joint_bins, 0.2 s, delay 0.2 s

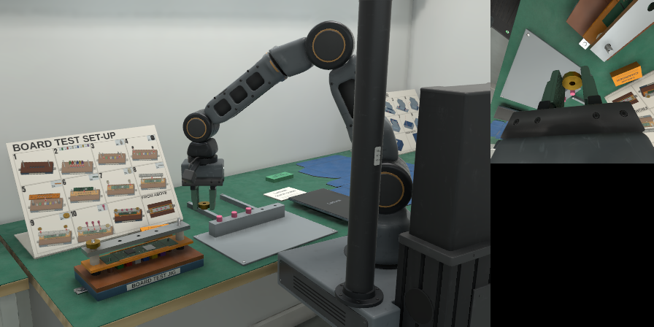R joints -47 17 111 0 52 -102, 340 301 938, -1 0 -100, 51 86 -1, 28. Torso joints 452. Base. Camera -693 756 1322, 85 -47 -25, -48 -88 -1

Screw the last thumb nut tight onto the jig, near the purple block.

124 140 114 128 131 104 46 128 128 128 128
